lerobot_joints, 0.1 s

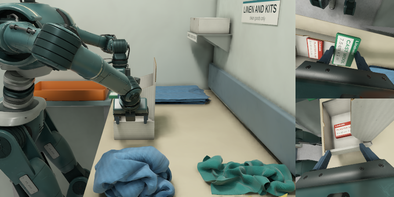R joints 91 55 -122 113 -62 29 -60, 389 -118 82, 2 67 -74, 100 -1 1, 90. L joints 66 43 -79 127 72 -96 79, 337 136 112, 1 0 -100, 2 100 0, 63. Torso joints 416. Base. Camera 410 -1098 455, 4 96 -28, 100 -4 0
{"right_j1.pos": 91.3, "right_j2.pos": 55.2, "right_j3.pos": -122.3, "right_j4.pos": 112.6, "right_j5.pos": -61.5, "right_j6.pos": 29.0, "right_j7.pos": -59.7, "right_grip.pos": 81, "left_j1.pos": 66.0, "left_j2.pos": 43.4, "left_j3.pos": -79.2, "left_j4.pos": 126.6, "left_j5.pos": 72.2, "left_j6.pos": -95.5, "left_j7.pos": 79.4, "left_grip.pos": 58, "t1.pos": 416.0, "forward.pos": 0.0, "left.pos": 0.0, "turn_left.pos": 0.0}

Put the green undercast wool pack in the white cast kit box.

{"right_j1.pos": 90.8, "right_j2.pos": 54.0, "right_j3.pos": -123.1, "right_j4.pos": 111.8, "right_j5.pos": -62.2, "right_j6.pos": 28.6, "right_j7.pos": -59.1, "right_grip.pos": 81, "left_j1.pos": 66.5, "left_j2.pos": 30.9, "left_j3.pos": -80.1, "left_j4.pos": 120.6, "left_j5.pos": 71.1, "left_j6.pos": -97.8, "left_j7.pos": 85.3, "left_grip.pos": 56, "t1.pos": 415.3, "forward.pos": -0.1, "left.pos": 0.1, "turn_left.pos": 0.0}
